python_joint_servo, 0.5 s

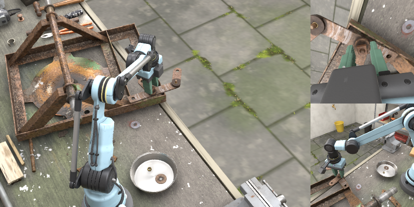R joints -43 33 118 0 90 103, 338 311 88, 0 0 -100, -87 -49 0, 32. Camera -148 -683 1299, 29 58 -76, 86 -50 -6
arm.servo_j([-0.745, 0.582, 2.059, -0.001, 1.567, 1.801])
arm.gripper.move(0.032)

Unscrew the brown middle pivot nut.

arm.gripper.move(0.002)
